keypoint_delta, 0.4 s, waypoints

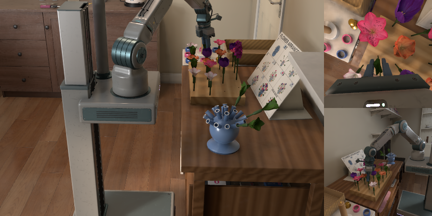R 235 742 2168, 15 99 8, 48 0 -88, 22. Base. Camera 889, 0 45 89, 100 0 0

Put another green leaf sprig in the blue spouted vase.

R500487500506501491496501509 B500500500
